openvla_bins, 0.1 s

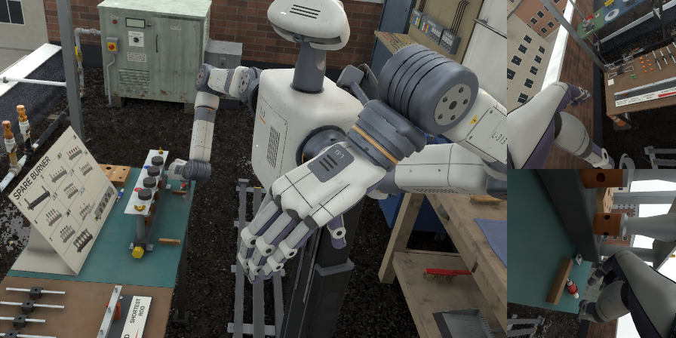R -267 38 1702, 12 21 97, -96 -23 17, 15, tips 15 26 125, 15 68 125, 6 43 74, -10 40 66, -21 39 60. L 48 91 514, -10 85 52, 93 -11 36, 96, tips 15 12 123, 21 -106 124, 4 -106 125, -13 -107 122, -28 -104 102. Base. Camera 1832, 10 -85 -52

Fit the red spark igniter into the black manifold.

127 129 129 129 128 129 39 128 128 128 128 128 128 128 128 128 128 128 128 128 128 128 128 128 128 128 128 128 255 128 128 128 128 128 128 128 128 128 128 128 128 128 128 128 128 128 128
